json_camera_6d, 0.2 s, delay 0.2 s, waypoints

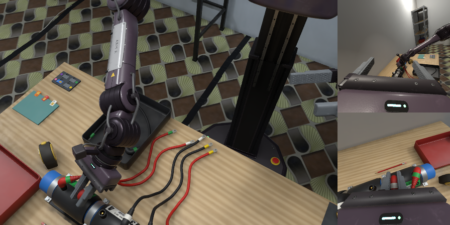R -222 212 786, -55 80 25, -66 -60 47, 17. L 240 -34 545, -100 6 4, 1 -49 87, 110. Camera 875, 0 -61 -79
{"right": {"position": [-0.222, 0.212, 0.786], "rotation": [-0.517, -0.096, -0.851, -0.655, -0.595, 0.465], "gripper": 0.017}, "left": {"position": [0.240, -0.034, 0.545], "rotation": [-0.075, -0.869, -0.490, 0.009, -0.492, 0.871], "gripper": 0.110}}

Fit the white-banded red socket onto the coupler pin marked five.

{"right": {"position": [-0.222, 0.210, 0.785], "rotation": [-0.516, -0.099, -0.851, -0.654, -0.596, 0.466], "gripper": 0.042}, "left": {"position": [0.240, -0.035, 0.545], "rotation": [-0.074, -0.869, -0.490, 0.009, -0.491, 0.871], "gripper": 0.110}}
